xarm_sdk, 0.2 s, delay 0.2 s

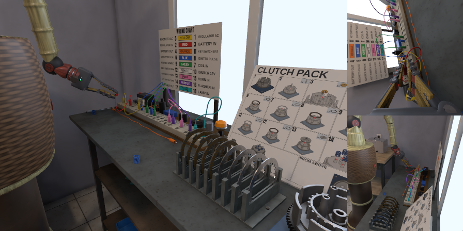R 500 240 124, 74 -44 -51, -48 18 -86, 11. Camera 104 -704 330, 59 74 -31, 77 -63 -3
arm.set_servo_cartesian([499.9, 240.4, 123.9, -120.4, -4.2, -118.0])
arm.set_gripper_position(72)

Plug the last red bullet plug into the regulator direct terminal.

arm.set_servo_cartesian([516.1, 275.2, 128.1, -115.4, -38.5, -84.2])
arm.set_gripper_position(3)
